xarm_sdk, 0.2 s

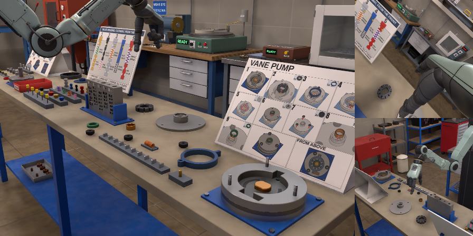R 665 -260 276, 0 0 -100, 100 0 0, 81, tips 20 -13 147, 20 121 150, 8 53 96, -13 48 82. Base. Camera -407 -1144 430, 78 54 -31, 57 -82 0
arm.set_servo_cartesian([665.5, -260.4, 275.9, 180.0, 0.0, 89.9])
arm.set_gripper_position(595)
arm.move_thumb(19.5, -13.0, 147.5)
arm.move_index(19.9, 120.7, 149.8)
arm.move_middle(7.8, 52.6, 95.7)
arm.move_ring(-13.1, 48.1, 82.1)
base.move(0.0, 0.0, 0.0)

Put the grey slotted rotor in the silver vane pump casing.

arm.set_servo_cartesian([665.6, -260.5, 275.9, 180.0, 0.0, 90.0])
arm.set_gripper_position(593)
arm.move_thumb(19.3, -12.8, 147.6)
arm.move_index(19.7, 125.1, 148.1)
arm.move_middle(7.8, 52.7, 89.7)
arm.move_ring(-13.1, 48.0, 80.2)
